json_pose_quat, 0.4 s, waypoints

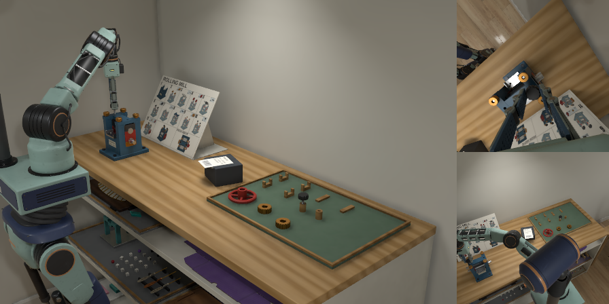R 490 466 210, 0 0 -100, 39 92 0, 33. Base. Camera -519 -1542 830, 59 72 -36, 77 -63 -1
{"arm": {"position": [0.490, 0.466, 0.210], "rotation": [0.002, -0.198, -0.980, 0.000], "gripper": 0.033}, "base": [0.000, 0.000, 0.000]}

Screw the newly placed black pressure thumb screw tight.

{"arm": {"position": [0.490, 0.465, 0.210], "rotation": [0.002, -0.195, -0.981, 0.000], "gripper": 0.024}}
